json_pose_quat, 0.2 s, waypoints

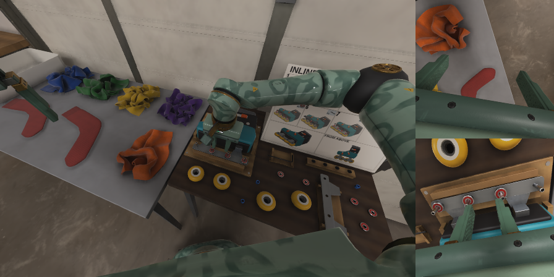R 442 -102 886, 1 -1 -100, 50 87 0, 35. L 398 321 1108, 0 0 -100, -45 89 0, 110. Base. Camera 160 -11 1315, 60 -10 -80, -16 -99 0
{"right": {"position": [0.442, -0.102, 0.886], "rotation": [0.006, 0.257, 0.966, -0.001], "gripper": 0.035}, "left": {"position": [0.398, 0.321, 1.108], "rotation": [0.002, 0.234, -0.972, 0.000], "gripper": 0.110}, "base": [0.000, 0.000, 0.000]}

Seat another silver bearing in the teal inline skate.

{"right": {"position": [0.388, -0.210, 0.889], "rotation": [0.004, 0.253, 0.968, -0.006]}, "left": {"position": [0.398, 0.320, 1.108]}}
